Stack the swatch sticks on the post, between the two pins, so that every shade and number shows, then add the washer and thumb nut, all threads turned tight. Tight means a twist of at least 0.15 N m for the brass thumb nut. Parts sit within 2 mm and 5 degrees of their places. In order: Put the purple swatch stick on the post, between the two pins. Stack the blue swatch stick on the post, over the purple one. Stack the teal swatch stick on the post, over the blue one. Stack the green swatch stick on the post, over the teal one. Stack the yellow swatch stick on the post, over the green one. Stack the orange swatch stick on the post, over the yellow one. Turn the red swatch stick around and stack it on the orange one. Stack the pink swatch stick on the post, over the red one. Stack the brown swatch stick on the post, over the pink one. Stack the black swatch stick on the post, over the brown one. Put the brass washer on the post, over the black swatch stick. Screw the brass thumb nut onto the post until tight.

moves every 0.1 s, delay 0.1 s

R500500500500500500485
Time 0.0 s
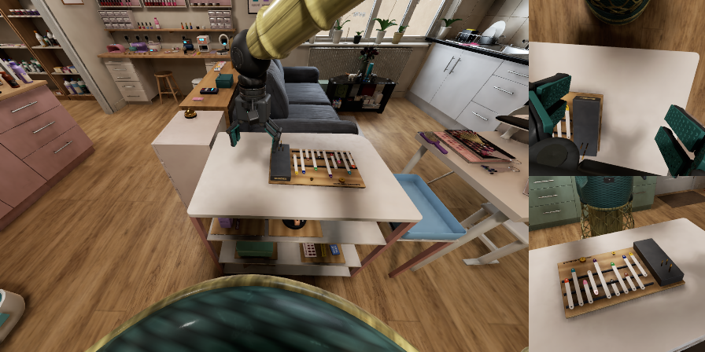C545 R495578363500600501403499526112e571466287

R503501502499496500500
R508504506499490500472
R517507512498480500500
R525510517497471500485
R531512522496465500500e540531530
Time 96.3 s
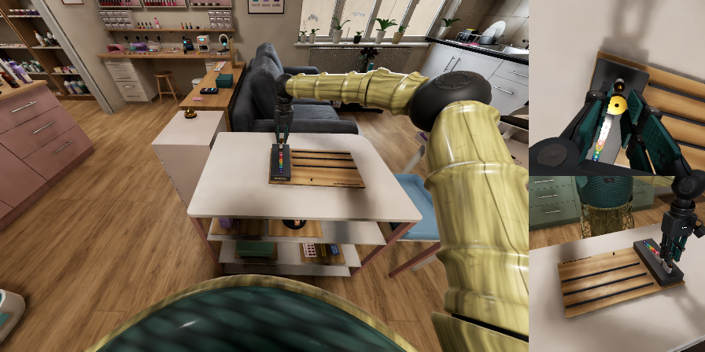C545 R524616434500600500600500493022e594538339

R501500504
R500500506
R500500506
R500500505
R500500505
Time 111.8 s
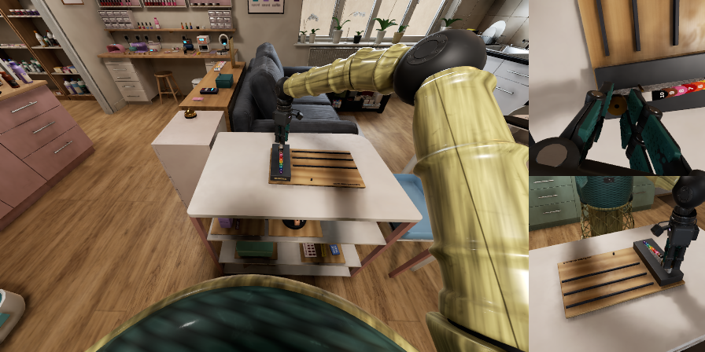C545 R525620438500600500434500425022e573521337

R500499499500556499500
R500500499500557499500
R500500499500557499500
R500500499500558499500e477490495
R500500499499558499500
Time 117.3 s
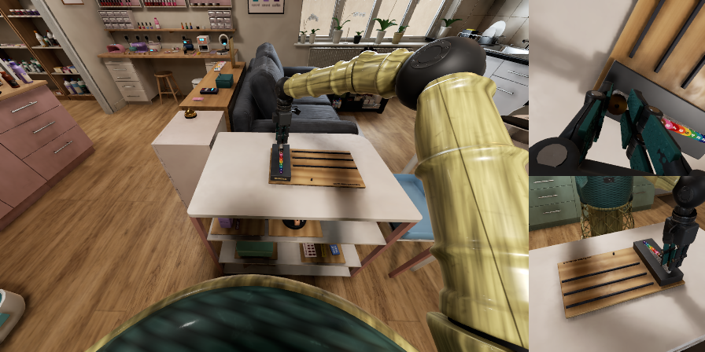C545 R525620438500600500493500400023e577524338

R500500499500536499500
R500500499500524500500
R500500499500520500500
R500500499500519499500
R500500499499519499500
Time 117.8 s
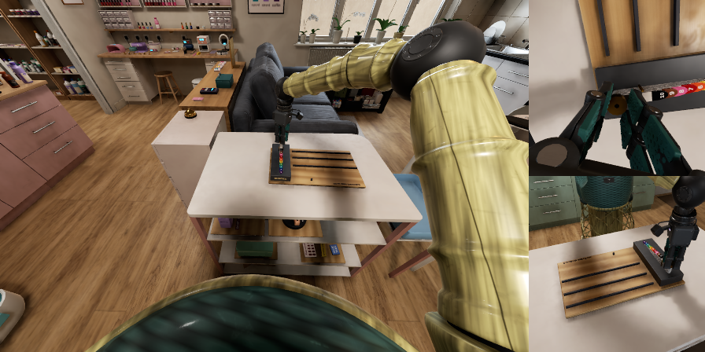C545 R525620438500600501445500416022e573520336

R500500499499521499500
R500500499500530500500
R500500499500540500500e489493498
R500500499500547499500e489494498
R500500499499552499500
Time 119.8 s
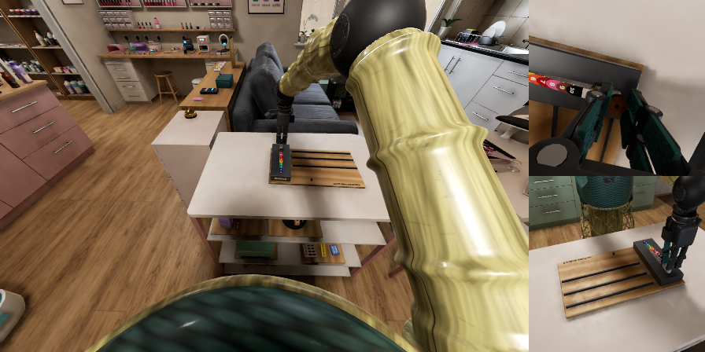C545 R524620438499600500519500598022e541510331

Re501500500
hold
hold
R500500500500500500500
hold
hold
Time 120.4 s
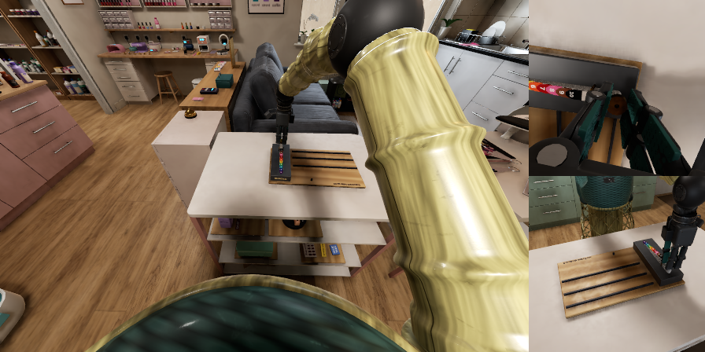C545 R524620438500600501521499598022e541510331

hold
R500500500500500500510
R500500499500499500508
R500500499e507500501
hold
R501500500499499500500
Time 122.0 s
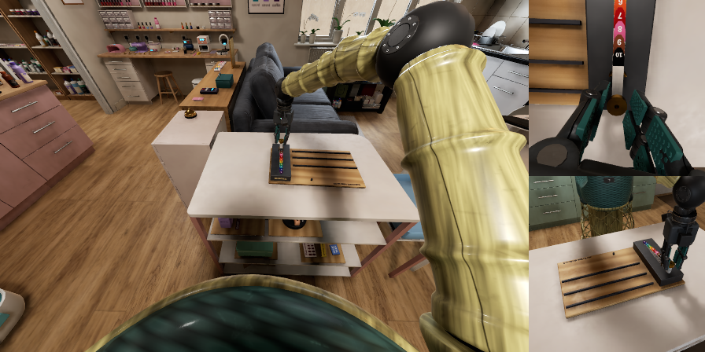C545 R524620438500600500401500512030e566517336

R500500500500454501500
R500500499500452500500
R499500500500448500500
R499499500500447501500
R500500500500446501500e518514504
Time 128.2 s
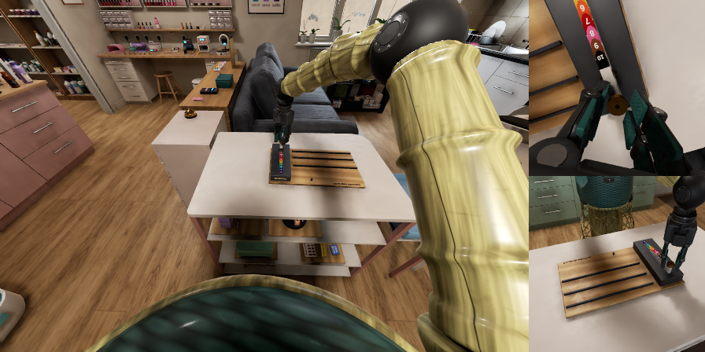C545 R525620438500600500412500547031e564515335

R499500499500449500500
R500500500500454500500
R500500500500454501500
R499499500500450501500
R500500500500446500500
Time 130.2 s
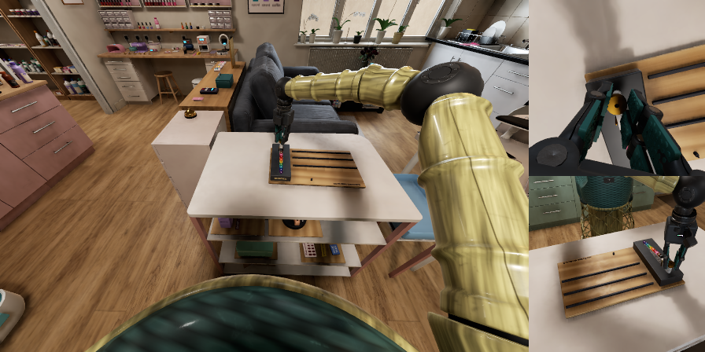C545 R525620438500600500579500439023e586533339

R499500499500553500500
R500500499500555500500
R500500499499554499500
R500500499499554499500e484487497
R500500499500555499500
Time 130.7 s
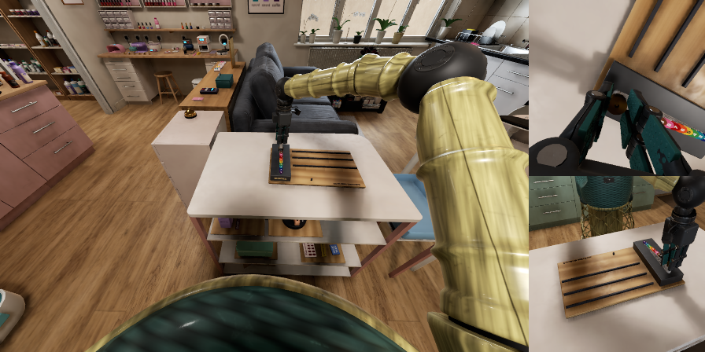C545 R525620438500600500491500400022e579525338

R500500499500555499500
R500500499499555499500e481487497
R500500499499556499500
R500500499500558499500e479488497
R500500499500558499500
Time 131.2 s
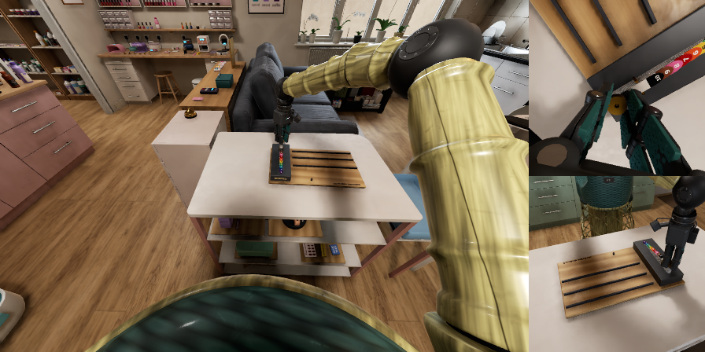C545 R525620438499600500409500458022e569518336

R500500499500549499490
R500500499500535499500
R500500499499524499500
R500500499499521499500
R500500499500520499500
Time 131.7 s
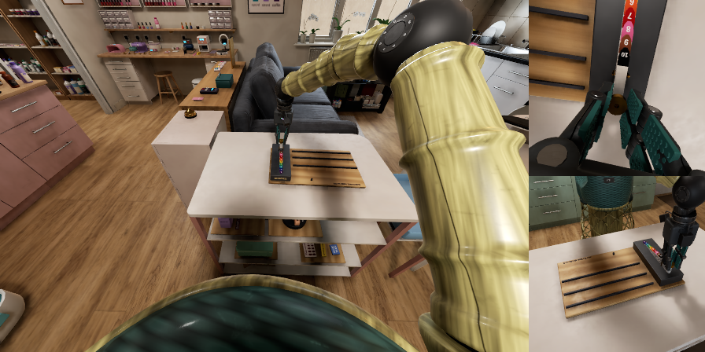C545 R525620438500600500404500529021e560514334

R500500499500520499500e493497499
R500500499500520500500
R500500499500521500500
R500500499500521500500
R500500499499520499500
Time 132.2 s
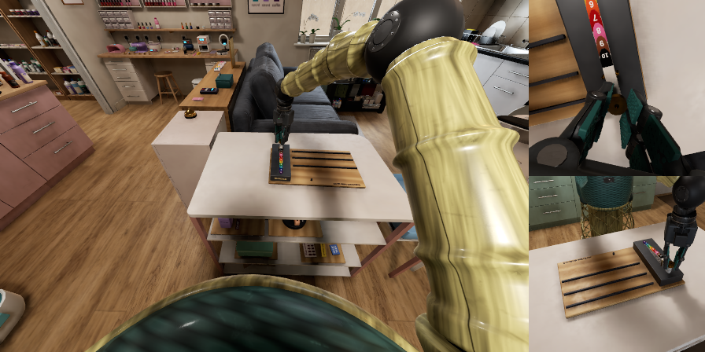C545 R525620438500600501423499564021e556512334

R500500499499520499500
R500500499500521500500
R500500499500518500500
R500500499500512500500
R500500499500508499500
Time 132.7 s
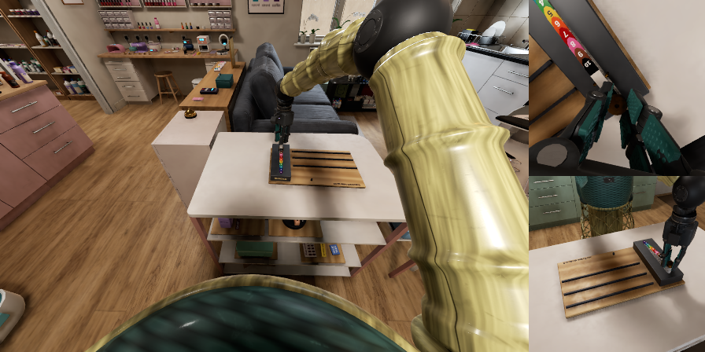C545 R524620438500600500450499586021e551511333

R500500499500507499500
R500500499499507500500
R500500499499507500500
R500500499500507500500
R500500499500507500500
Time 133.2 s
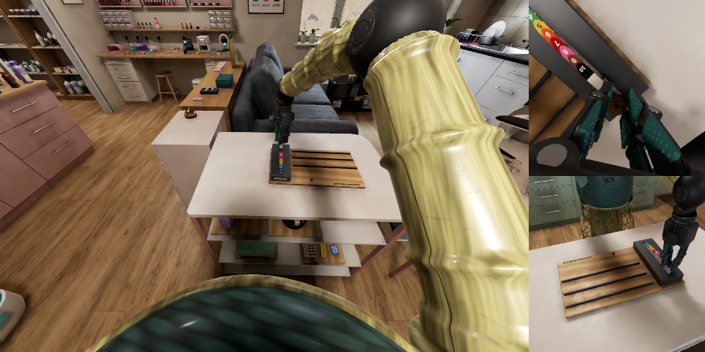C545 R524620438500600500462500592022e549511332

R501500499500507500500e501501500
R500500499500507500500e505502502
R500500500500498500500e499499500
hold
hold
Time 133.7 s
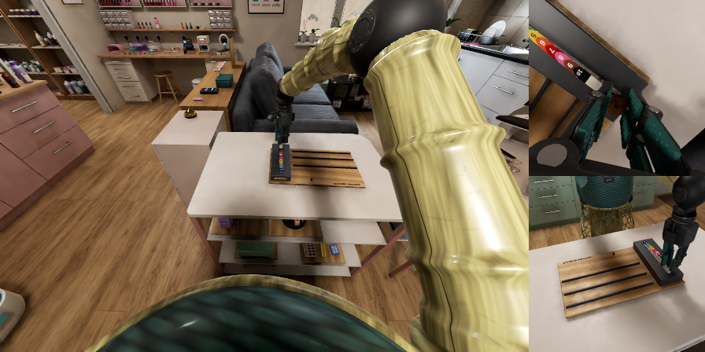C545 R524620438500600500467499594022e548511333

R500500500500499500500
hold
R500500500500500500512
hold
R500495500499500500527
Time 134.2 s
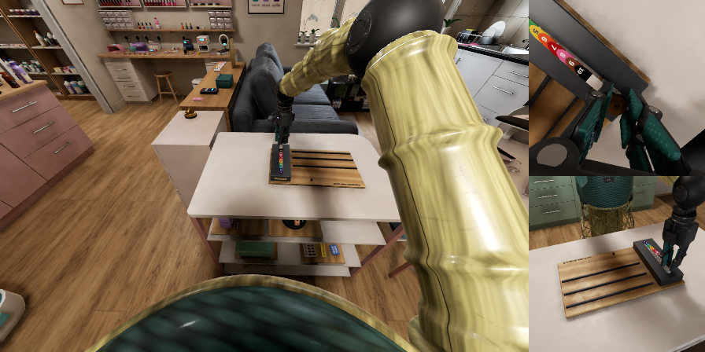C545 R525620438500600500466499594030e548511333

R500485500
R500475499
R500468496
R499466492
R499467486
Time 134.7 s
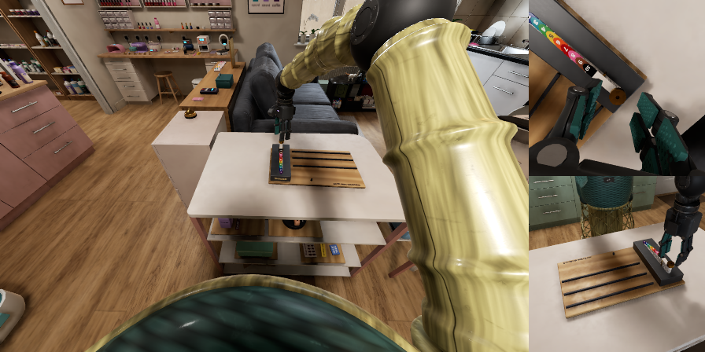C545 R524609437500600500466500594050e548504328

R499468482
R499469480
R499472481
R499478485
R499486490e503490491
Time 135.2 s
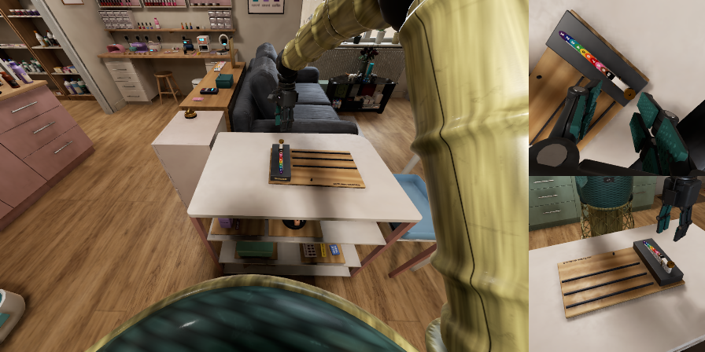C545 R524593428500600500466500594050e548491318

Re503496496
hold
hold
hold
hold
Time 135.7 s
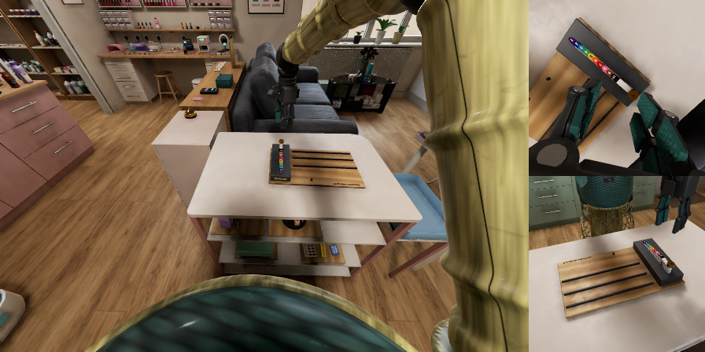C545 R524590426500600500466500594050e549490317

hold
hold
hold
hold
hold
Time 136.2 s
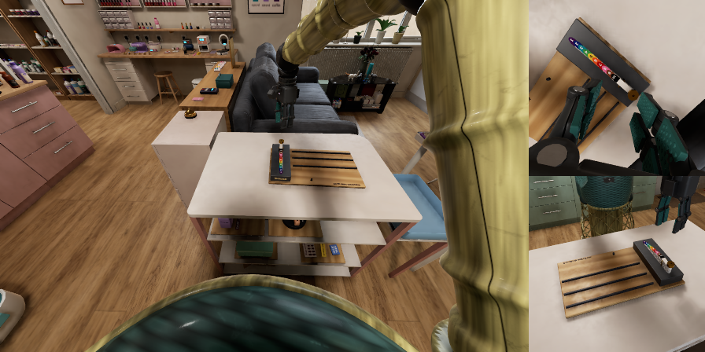C545 R524590426500600500466500594050e549490317

hold
hold
hold
hold
hold
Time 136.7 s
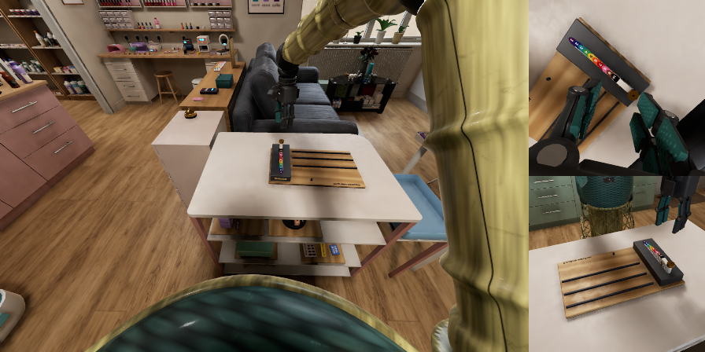C545 R524590426500600500466500594050e549490317

done
